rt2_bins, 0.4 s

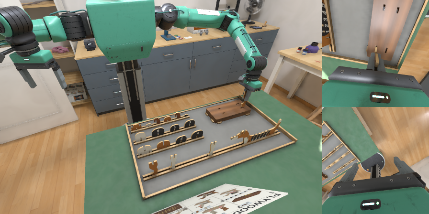R 427 -347 391, -1 0 -100, -39 -92 0, 110. L 480 589 114, 8 -3 -100, -100 0 -8, 6. Base. Camera 1040 -106 687, -74 23 -64, 32 95 -3

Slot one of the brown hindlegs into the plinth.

0 128 128 128 128 128 128 0 128 128 125 128 127 128 255 128 128 128
